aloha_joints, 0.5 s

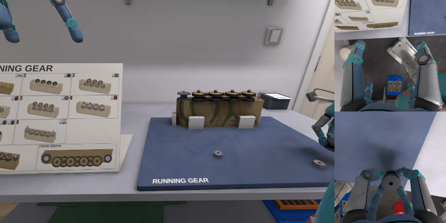R joints 27 134 -99 125 -68 19 -38, 69 -600 868, 0 -1 -100, -96 -28 1, 31, tips 0 -21 123, 23 0 123, 0 24 123, -22 0 123. L joints 110 19 -71 75 -73 96 -10, 415 -52 1112, 0 0 -100, 0 -100 0, 126, tips 0 73 123, 73 0 123, 0 -73 123, -73 0 123. Torso joints 446. Base. Head -43 21. Camera 144 -63 1078, 68 -64 -36, -68 -73 0
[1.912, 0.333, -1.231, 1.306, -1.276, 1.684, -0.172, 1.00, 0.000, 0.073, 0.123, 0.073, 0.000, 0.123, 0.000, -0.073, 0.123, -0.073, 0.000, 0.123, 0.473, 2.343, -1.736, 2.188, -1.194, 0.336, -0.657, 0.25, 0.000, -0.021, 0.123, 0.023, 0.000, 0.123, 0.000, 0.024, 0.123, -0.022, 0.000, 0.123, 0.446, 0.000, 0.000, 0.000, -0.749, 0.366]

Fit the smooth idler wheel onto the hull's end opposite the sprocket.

[1.912, 0.332, -1.231, 1.305, -1.277, 1.684, -0.172, 1.00, 0.000, 0.073, 0.123, 0.073, 0.000, 0.123, 0.000, -0.073, 0.123, -0.073, 0.000, 0.123, 0.709, 2.312, -1.526, 1.982, -1.090, 0.779, -1.299, 0.13, 0.000, -0.013, 0.120, 0.013, 0.000, 0.119, 0.000, 0.013, 0.119, -0.012, 0.000, 0.119, 0.446, 0.000, 0.000, 0.000, -0.749, 0.366]
